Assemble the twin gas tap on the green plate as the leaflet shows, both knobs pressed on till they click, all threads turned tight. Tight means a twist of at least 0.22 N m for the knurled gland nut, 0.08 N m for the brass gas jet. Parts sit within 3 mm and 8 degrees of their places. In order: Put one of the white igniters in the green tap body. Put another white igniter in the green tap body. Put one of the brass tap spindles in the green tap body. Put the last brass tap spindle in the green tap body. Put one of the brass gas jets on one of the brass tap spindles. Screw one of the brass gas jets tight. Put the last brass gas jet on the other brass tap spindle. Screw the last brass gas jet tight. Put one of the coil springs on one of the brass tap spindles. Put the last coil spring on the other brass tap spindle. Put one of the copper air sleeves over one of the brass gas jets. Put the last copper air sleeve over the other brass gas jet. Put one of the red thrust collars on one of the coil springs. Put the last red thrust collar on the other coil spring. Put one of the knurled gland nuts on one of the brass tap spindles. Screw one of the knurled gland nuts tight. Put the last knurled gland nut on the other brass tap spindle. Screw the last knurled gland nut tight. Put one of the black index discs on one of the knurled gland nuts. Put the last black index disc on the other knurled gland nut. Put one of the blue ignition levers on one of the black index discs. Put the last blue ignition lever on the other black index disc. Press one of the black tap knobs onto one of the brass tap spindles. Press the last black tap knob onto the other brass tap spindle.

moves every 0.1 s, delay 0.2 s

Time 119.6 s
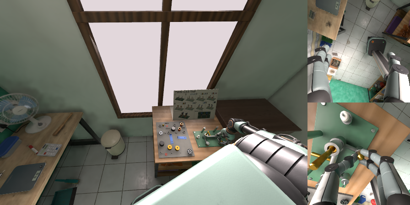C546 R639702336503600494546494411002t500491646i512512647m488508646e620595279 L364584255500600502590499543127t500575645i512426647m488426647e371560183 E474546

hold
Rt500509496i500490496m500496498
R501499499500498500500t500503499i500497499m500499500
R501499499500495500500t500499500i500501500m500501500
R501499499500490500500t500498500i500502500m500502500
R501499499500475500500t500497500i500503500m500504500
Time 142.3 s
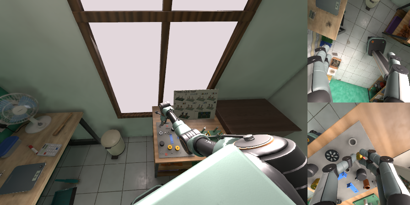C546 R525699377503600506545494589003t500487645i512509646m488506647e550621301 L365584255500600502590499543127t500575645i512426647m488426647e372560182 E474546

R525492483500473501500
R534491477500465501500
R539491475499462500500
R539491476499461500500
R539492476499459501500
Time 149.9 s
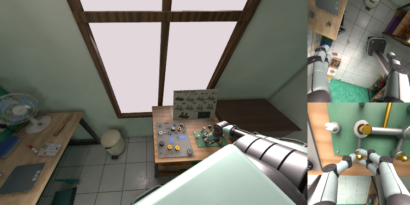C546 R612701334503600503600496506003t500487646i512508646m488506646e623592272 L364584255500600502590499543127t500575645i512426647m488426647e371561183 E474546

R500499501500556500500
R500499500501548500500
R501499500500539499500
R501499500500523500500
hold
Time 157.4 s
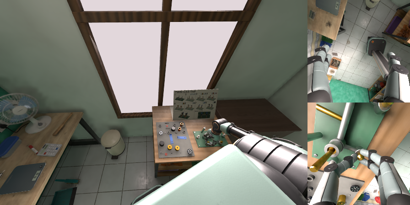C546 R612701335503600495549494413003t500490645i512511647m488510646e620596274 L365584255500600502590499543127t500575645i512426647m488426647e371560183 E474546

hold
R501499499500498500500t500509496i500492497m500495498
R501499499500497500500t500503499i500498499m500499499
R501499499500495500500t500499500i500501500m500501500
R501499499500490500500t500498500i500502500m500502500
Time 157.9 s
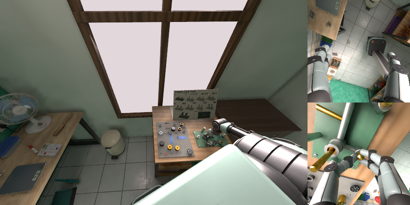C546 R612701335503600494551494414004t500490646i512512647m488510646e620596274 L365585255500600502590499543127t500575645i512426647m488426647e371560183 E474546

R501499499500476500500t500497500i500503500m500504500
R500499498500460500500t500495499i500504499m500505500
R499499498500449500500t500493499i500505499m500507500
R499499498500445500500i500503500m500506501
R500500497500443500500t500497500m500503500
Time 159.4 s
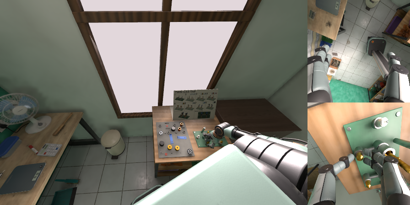C546 R612701333501600506498494600020t500481645i512518647m488517646e625590272 L364585255500600502590499543127t500575645i512426647m488426647e371561183 E474546

R502499499500450500500
R502499500500450500500
R502499501500451500500
R501500501500451500500
R501500501500449500500
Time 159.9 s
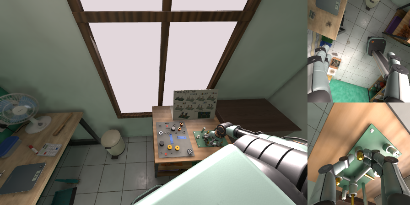C546 R613701334495600504419494558020t500481645i512518647m488517646e625589273 L364585255500600502590499543127t500575645i512426647m488426647e371561183 E474546

R501499500500450500500
R500499500500447500500
R500499500500446500500
R499499501500446500500
R499499501500444500500
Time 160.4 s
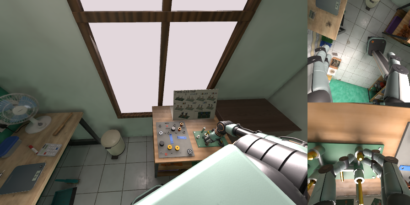C546 R613701334494600499403494475020t500481645i512518647m488517646e623592274 L364585255500600502590499543127t500575645i512426647m488426647e371561183 E474546

R499499501500448500500t500504500i500495500m500496500
R500500500500457500500
R500500499500471500500t500504500i500495500m500496500
R500499499t500504500i500495500m500496500
Rt500504500i500495500m500496500
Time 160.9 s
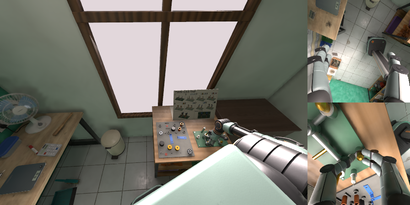C546 R613701335497600494460493409013t500484645i512514647m488515646e621595275 L364585255500600502590499543127t500575645i512426647m488426647e371560183 E474546

R500499500500502500500t500504500i500495500m500495500
R500499500500503500500t500501499i500498499m500499499
R500499500501504500500t500506497i500495497m500495497
R501499500501515500500t500510495i500492495m500492496
R501499499500532500500t500508497i500493497m500494498
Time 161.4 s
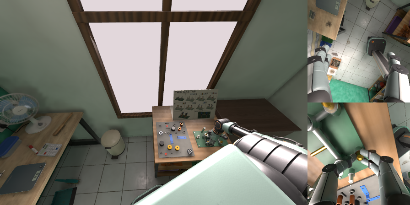C546 R613701335497600494462494408007t500487645i512511647m488512646e621595275 L364585255500600502590499543127t500575645i512426647m488426647e371561183 E474546

R501499498500546500500
R501499498500554500500t500507497i500493498m500493498
R501499498500555500500m500494498
R501499498500555500500t500508496i500492497m500493497
R501499498500555500500t500510495i500491496m500492496
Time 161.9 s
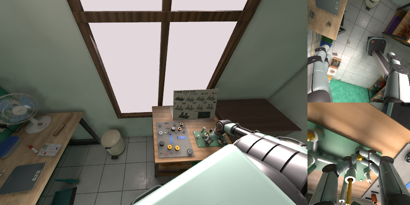C546 R613701334495600497410494457005t500489644i512510646m488511646e622593274 L364584255500600502590499543127t500575645i512426647m488426647e371561183 E474546

R500499498500553500500
R500499498500551500500t500510496m500492497
R500498498500550500500
R500498498500550500500
R500499499501550500500
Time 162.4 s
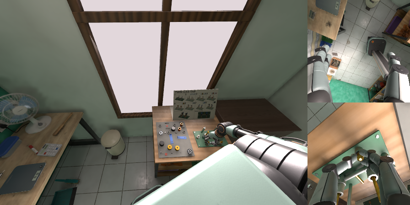C546 R613701333495600503421494561004t500489644i512509646m488511646e624590273 L364585255500600502590499543127t500575645i512426647m488426647e371561183 E474546

R499499499501549500500t500509496i500492497m500493497
R499499499500549500500t500511496m500492497
R499499499500550500500t500511495
R499499499500551500500t500507497i500495498m500495498
R499499500500551500500t500508497i500494498m500494498
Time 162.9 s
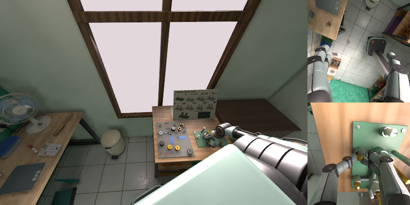C546 R613702333500600506492494600004t500489645i512509646m488510646e625590272 L364585255500600502590499543127t500575645i512426647m488426647e371561183 E474546

R499499500500552500500t500509496i500493497m500493497
R499499500500555500500t500511495i500492497m500492497
R500499500500557500500
R500499500500556500500m500491497
R500499501500556500500t500511495
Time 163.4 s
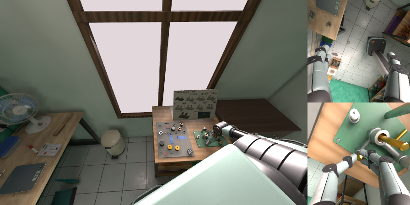C546 R612702334505600503586494551004t500489645i512509646m488511646e623593272 L364585255500600502590499543127t500575645i512426647m488426647e371560183 E474546

R500499501501557500500
R501499501501557500500
R501499500500557500500
R501499500500556500500
R501499500500547500500
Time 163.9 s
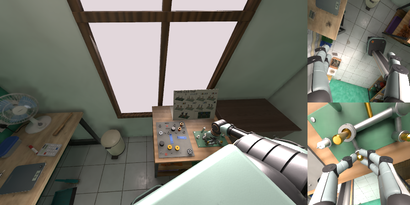C546 R612702334505600497586494450003t500489645i512508646m488510646e621596273 L365584255500600502590499543127t500575645i512426647m488426647e371560183 E474546

R501499500500535500500
R500499499500519500500t500509496i500493497m500493497
R500499499t500507497i500495498m500494498
hold
hold
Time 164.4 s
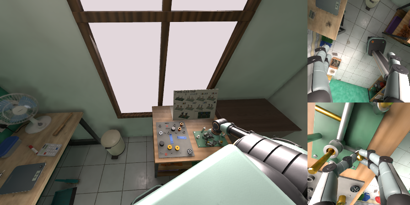C546 R612702335503600494548494413004t500489645i512509646m488510646e620597274 L365584255500600502590499543127t500575645i512426647m488426647e371560183 E474546

R500499499500498500500t500505498i500496498m500496498
R500499499500497500500t500502499i500499499m500499499
R499499499500495500500t500499500i500501500m500501500
R499499499500491500500t500498500i500502500m500502500
R499499499500476500500t500497500i500503500m500503500
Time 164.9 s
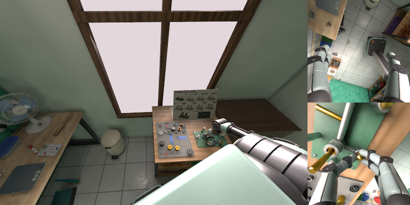C546 R612702335503600494553494415006t500488645i512510646m488511646e620597274 L364584255500600502590499543127t500575645i512426647m488426647e371560183 E474546

R499499498500460500500t500495500i500505500m500505500
R499499498501450500500i500507500m500506500
R500499498501447500500i500506500m500504500
R500499497500446500500i500503500
R500499497500444500500t500499501
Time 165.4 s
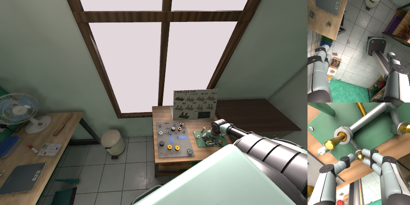C546 R612702334506600498596494472018t500482645i512517647m488517646e621596273 L365585255500600502590499543127t500575645i512426647m488426647e371560183 E474546

R501500497500445500500
R501499498500445500500
R502499498500445500500
R502499498500444500500
R502500497500445500500
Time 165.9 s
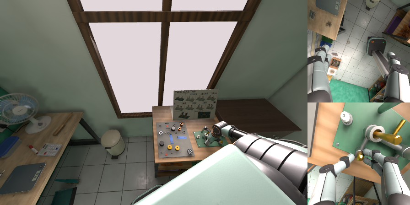C546 R612701334505600504578494562019t500481646i512518647m488518646e623593272 L364585255500600502590499543127t500575645i512426647m488426647e371561183 E474546

R502499498500448500500
R502499499500448500500
R502499499500449500500
R502500499500449500500
R502499500500449500500
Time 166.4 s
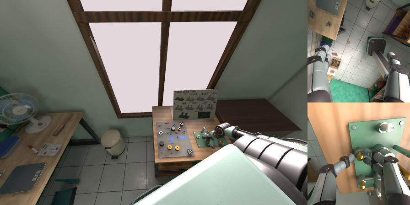C546 R612701333499600506480494598019t500481646i512518647m488518646e625590272 L364585255500600502590499543127t500575645i512426647m488426647e371561183 E474546

R502499500500454500500t500506500i500495500m500495500
R502499500500460500500
R501499500500472500500t500506500i500495500
Rt500506500i500495500m500495500
Rt500506500i500495500m500495500
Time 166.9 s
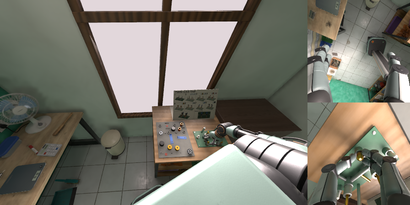C546 R613701333495600504417494555010t500487646i512514647m488514646e624590273 L364585255500600502590499543127t500575645i512426647m488426647e371561183 E474546

R500500499500502500500t500501499i500495500m500495500
R500500500500503500500t500504498i500497499m500498499
R500500500500504500500t500509495i500495497m500495497
R500499499500515500500t500515494i500492496m500492496
R500499498500532500500t500515493i500491496
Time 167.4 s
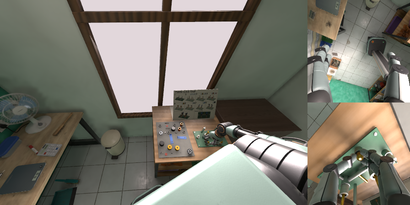C546 R613702334495600504418494557006t500488646i512511647m488511647e624590273 L364585255500600502590499543127t500575645i512426647m488426647e371561183 E474546

R499499498500544500500t500514494m500492497
R498499499500549500500m500491496
R498499499500551500500
R498499500501551500500
R498499500501552500500
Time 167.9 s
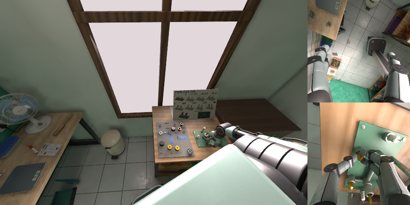C546 R613702333499600506482494598004t500490645i512511646m488511646e624590272 L364585255500600502590499543127t500575645i512426647m488426647e371561183 E474546

R498499500500552500500
R498499501500553500500
R499499501500553500500
R499499501500554500500
R499499501500557500500
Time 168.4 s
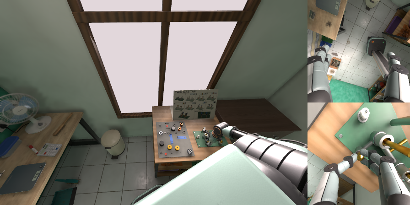C546 R612702333504600504565494576004t500490645i512511646m488511646e623592271 L364584255500600502590499543127t500575645i512426647m488426647e371561183 E474546

R500499502500557500500
R500499502501556500500
R501499501501555500500
R501499501500555500500
R502499501500555500500
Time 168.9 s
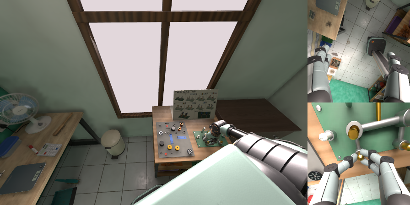C546 R612702334506600498595494471003t500490645i512511646m488511646e621596273 L364585255500600502590499543127t500575645i512426647m488426647e371561183 E474546

R502499500500546500500
R502499500500536500500
R501499499500521500500
hold
hold
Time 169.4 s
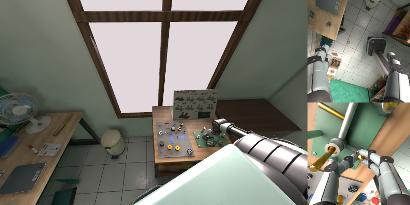C546 R612702335503600495551494414003t500491645i512509646m488512646e620597274 L365584255500600501590499543127t500575645i512426647m488426647e371560182 E474546

hold
R500499498500499500500t500509496i500495498m500493498
R500499498500498500500t500503498i500498499m500498499
R500498498500497500500t500499500i500501500m500501500
R500499498500493500500t500498500i500502500m500502500
R500499498500478500500t500497500i500504500m500503500
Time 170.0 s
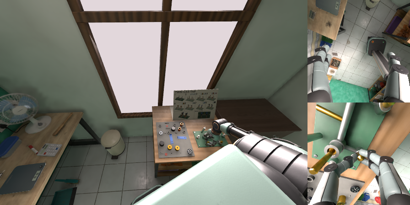C546 R612702335503600495550494414004t500490645i512509646m488512646e620597274 L365584255500600501590499543127t500575645i512426647m488426647e371560182 E474546

R499499497500462500500t500496500i500505500m500505500
R499499497500451500500t500493500i500507500m500507500
R499499498500447500500i500506500m500504500
R500499498500455500500t500497500i500504501m500501501
R500499498500465500500m500499500
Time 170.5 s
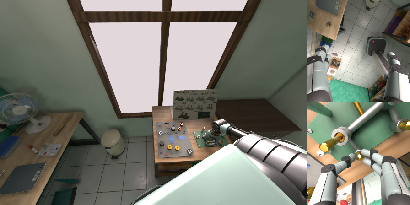C546 R612702334506600497594494467018t500482646i512516646m488519646e621596273 L365585255500600502590499543127t500575645i512426647m488426647e371560183 E474546

R500499499501481500500
hold
R500499499500499500500i500499500
hold
hold
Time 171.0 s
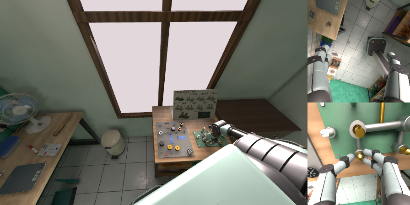C546 R612702334506600500600494500019t500481646i512518647m488518646e622595272 L364585255500600502590499543127t500575645i512426647m488426647e371561183 E474546

R501500499t500505500i500495500m500496500
R501500498i500494500
Rt500505500m500496500
R501499499500501500500t500505500i500494500m500495500
R500499499t500505500i500499499m500495500
Rt500501500m500495500
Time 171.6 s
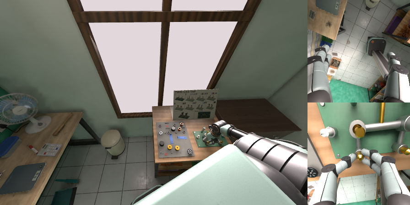C546 R612702334506600500600494500011t500486646i512513647m488514646e621595272 L364584255500600502590499543127t500575645i512426647m488426647e371560183 E474546

Rt500502499i500497499m500499500
Rt500506497i500493498m500496498
R500499499501501501500t500511495i500490497m500493497
R500499500501508500500t500516493i500486495m500489495
R501499500500516500500t500518491i500485494m500487494
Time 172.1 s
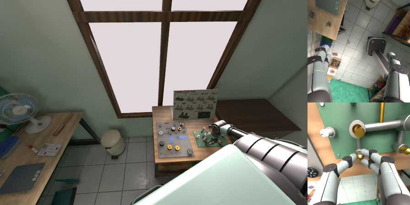C546 R612702334506600500600494499006t500488646i512512647m488511647e621595272 L364585255500600501590499543127t500575645i512426647m488426647e371560183 E474546

R501499500500521500500t500518491i500485494
R501499500500523500500t500519490i500485493m500488494
R501499500500523500500t500520490i500484493m500487494
R501499499500522500500t500518491i500486494
R501498499500523500500t500520489i500486493m500485493
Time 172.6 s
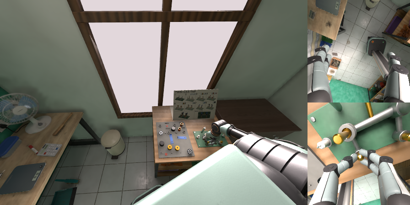C546 R612702334505600498592494462002t500490645i512508646m488510646e621596273 L365584255500600501590499543127t500575645i512426647m488426647e371560182 E474546

R500498499500523500500t500522488i500486493m500482492
R500498499500519500500t500523487i500485493m500481491
R500498499500515500500i500486493
R500498498500509500500
hold
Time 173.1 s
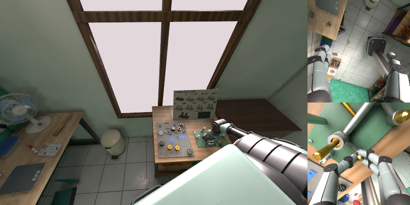C546 R612702334504600496574494433001t500490645i512506645m488510646e620596273 L365584255500600501590499543127t500575645i512426647m488426647e371560182 E474546

hold
R500492498t500518490i500490495m500485493
R500487498t500506497i500497498m500495498
R499484498t500499500i500501500m500501500
R499481498t500499500i500502500m500502500
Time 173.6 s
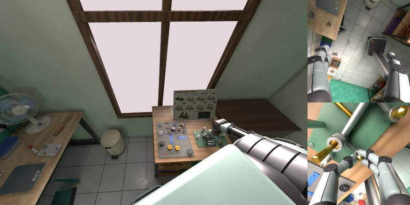C546 R612701334504600496570494429002t500490645i512506646m488511646e620596273 L364584255500600501590499543127t500575645i512426647m488426647e371560182 E474546

R498484498t500498499i500503500m500502499
R499493499t500493500i500509501m500506500
R500498500i500509501m500505500
hold
Ri500504500
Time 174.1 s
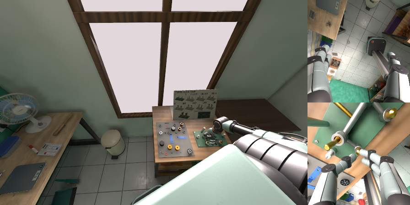C546 R612696335504600496570494429013t500484645i512513646m488516646e625589276 L365585255500600502590499543127t500575645i512426647m488426647e371561183 E474546

Ri500502500
R500498499500499500500t500499500
R500493499501495500500
R500490499502491501500i500501500
R501493499502488502500
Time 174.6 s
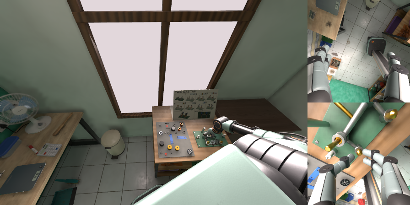C546 R612695335504600496572494431018t500482645i512517646m488517646e625587276 L365584255500600502590499543127t500575645i512426647m488426647e371560183 E474546

R501498499502486503500
R501500499501485503500
R501501498501487502500
R500500499501493501500
hold
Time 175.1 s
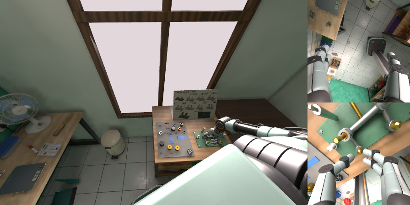C546 R612694334500600500587500451019t500481645i512517646m488517646e627582278 L364584255500600502590499543127t500575645i512426647m488426647e371560182 E474546

R500499499
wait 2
Rt500492503i500508503m500508503
Rt500474506i500526505m500526505
Rt500456503i500543503m500543503
Rt500451497i500544498m500544498
